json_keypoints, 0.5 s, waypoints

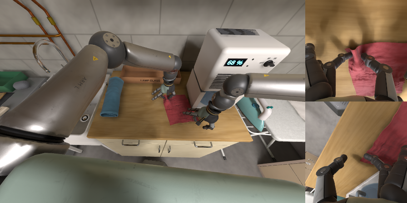R 403 -245 41, 2 1 -100, 68 73 2, 41, tips 0 -32 145, 23 103 129, 0 27 146, -23 100 132. L 598 -47 17, 7 -1 -100, 5 -100 2, 20, tips 0 21 144, 23 -98 132, 0 -17 145, -23 -96 135. Base. Head 6 54. Camera 127 5 597, 59 6 -81, 10 -100 0
{"right": {"points": [400.8, -246.9, 160.5, 382.6, -267.9, 39.8, 424.2, -222.7, 41.3], "thumb": [0.0, -32.2, 145.3], "index": [23.0, 102.8, 128.9], "middle": [0.0, 27.0, 146.2], "ring": [-23.0, 99.6, 131.8]}, "left": {"points": [589.6, -45.2, 136.6, 599.2, -66.9, 17.2, 597.3, -26.6, 16.6], "thumb": [0.0, 21.2, 144.0], "index": [23.0, -98.4, 132.5], "middle": [0.0, -16.8, 145.1], "ring": [-23.0, -95.7, 135.1]}, "base": [0.0, 0.0, 0.000], "head": [0.098, 0.935]}

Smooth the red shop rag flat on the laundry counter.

{"right": {"points": [402.9, -243.2, 167.7, 384.6, -263.9, 47.0, 426.0, -219.1, 48.4], "thumb": [0.0, -30.8, 145.3], "index": [23.0, 102.7, 129.0], "middle": [0.0, 28.6, 146.3], "ring": [-23.0, 102.9, 128.6]}, "left": {"points": [589.1, -44.3, 131.2, 598.3, -66.5, 11.6, 596.3, -23.3, 11.3], "thumb": [0.0, 21.1, 143.9], "index": [23.0, -98.9, 132.1], "middle": [0.0, -19.6, 146.5], "ring": [-23.0, -100.8, 130.5]}, "base": [0.0, 0.1, 0.000]}
